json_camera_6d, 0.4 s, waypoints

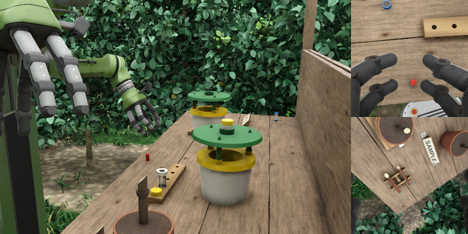R -168 0 404, 16 98 -10, 71 -18 -68, 126, tips 18 -74 147, 18 74 147, -18 74 147, -18 -74 147. L -88 36 1195, 53 85 0, -37 23 -90, 29, tips 19 23 147, 18 -23 147, -18 -22 146, -18 22 147. Base. Camera 453, 0 -97 -25
{"right": {"position": [-0.168, 0.000, 0.404], "rotation": [0.684, -0.037, 0.729, 0.712, -0.184, -0.678], "gripper": 0.126, "thumb": [0.018, -0.074, 0.147], "index": [0.018, 0.074, 0.147], "middle": [-0.018, 0.074, 0.147], "ring": [-0.018, -0.074, 0.147]}, "left": {"position": [-0.088, 0.036, 1.195], "rotation": [0.762, -0.477, -0.437, -0.372, 0.230, -0.899], "gripper": 0.029, "thumb": [0.019, 0.023, 0.147], "index": [0.018, -0.023, 0.147], "middle": [-0.018, -0.022, 0.146], "ring": [-0.018, 0.022, 0.147]}, "base": [0.000, 0.000, 0.000]}

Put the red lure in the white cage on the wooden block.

{"right": {"position": [-0.168, 0.000, 0.404], "rotation": [0.684, -0.036, 0.729, 0.712, -0.184, -0.677], "gripper": 0.126, "thumb": [0.018, -0.074, 0.147], "index": [0.018, 0.074, 0.147], "middle": [-0.018, 0.074, 0.147], "ring": [-0.018, -0.074, 0.147]}, "left": {"position": [-0.088, 0.068, 1.203], "rotation": [0.760, -0.478, -0.441, -0.376, 0.231, -0.898], "gripper": 0.030, "thumb": [0.018, 0.023, 0.147], "index": [0.018, -0.023, 0.147], "middle": [-0.018, -0.023, 0.146], "ring": [-0.018, 0.023, 0.147]}, "base": [0.000, 0.000, 0.000]}
